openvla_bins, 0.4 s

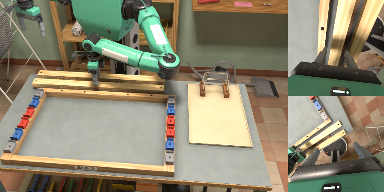R -525 -308 1420, 1 76 65, -89 -30 35, 110. L -240 -90 1529, 1 76 65, 8 -65 75, 57. Base. Camera 1012, 0 -76 -65

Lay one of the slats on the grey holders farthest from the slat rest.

128 128 128 128 128 128 255 126 132 134 127 128 129 131 128 128 128
